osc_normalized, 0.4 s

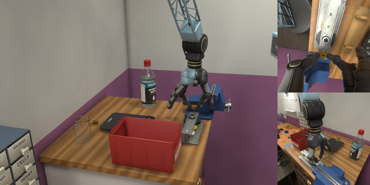R 407 -309 97, -1 -6 -100, 99 -15 0, 20, tips 0 -24 176, 30 105 171, 0 19 178, -30 104 172. Camera 587 925 643, 5 -93 -36, -100 -3 -5

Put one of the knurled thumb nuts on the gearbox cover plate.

[-0.008, -0.003, -0.092, 0.000, 0.000, 0.000, 0.94, 0.000, 0.000, 0.000, 0.000, 0.007, -0.005, 0.000, 0.000, 0.000, 0.000, 0.015, -0.006]
